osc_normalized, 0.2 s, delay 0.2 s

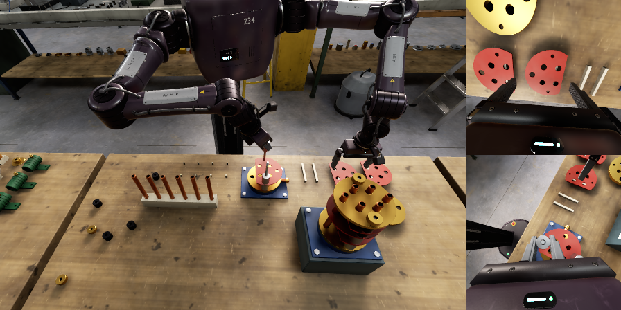R 352 26 167, -11 48 -87, 98 21 0, 24. L 469 325 70, -7 2 -100, -32 -95 0, 110. Base. Camera 855 -224 736, -65 16 -75, 29 96 -4

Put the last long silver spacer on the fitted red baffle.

[0.001, 0.001, -0.116, 0.000, 0.000, 0.000, 1.00, 0.000, 0.000, 0.000, 0.000, 0.000, 0.000, -1.00, 0.000, 0.000, 0.000]
